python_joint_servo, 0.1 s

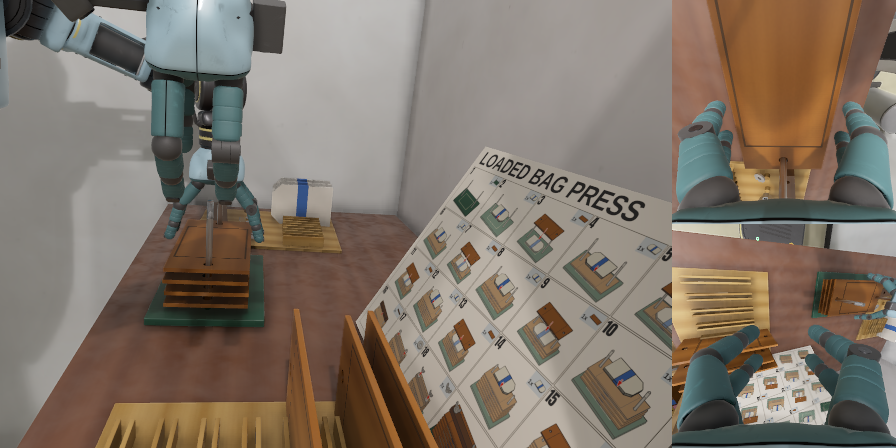R joints 94 69 -84 104 113 -88 -59, 449 -247 265, -4 37 -93, -10 92 38, 50, tips 19 -33 131, 19 33 131, -19 33 131, -19 -33 131. L joints 63 45 -79 115 -111 90 -108, 404 138 87, 1 0 -100, -100 -7 0, 112, tips 19 69 130, 19 -69 130, -19 -68 130, -19 68 130. Torso joints 740. Base. Camera 517 -639 333, 10 96 -27, 99 -7 10
right.servo_j([1.641, 1.202, -1.462, 1.820, 1.969, -1.535, -1.033])
right.gripper.move(0.050)
right.move_thumb(0.019, -0.033, 0.131)
right.move_index(0.019, 0.033, 0.131)
right.move_middle(-0.019, 0.033, 0.131)
right.move_ring(-0.019, -0.033, 0.131)
left.servo_j([1.102, 0.794, -1.377, 2.013, -1.932, 1.569, -1.886])
left.gripper.move(0.112)
left.move_thumb(0.019, 0.069, 0.130)
left.move_index(0.019, -0.069, 0.130)
left.move_middle(-0.019, -0.068, 0.130)
left.move_ring(-0.019, 0.068, 0.130)
torso.move(0.740)
base.move(0.000, 0.000, 0.000)

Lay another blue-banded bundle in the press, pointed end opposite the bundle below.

right.move_thumb(0.019, -0.034, 0.131)
right.move_ring(-0.019, -0.034, 0.131)
left.servo_j([1.124, 0.797, -1.358, 2.029, -1.902, 1.598, -1.879])
left.move_thumb(0.019, 0.069, 0.129)
left.move_index(0.019, -0.070, 0.130)
left.move_middle(-0.019, -0.070, 0.129)
left.move_ring(-0.019, 0.069, 0.130)
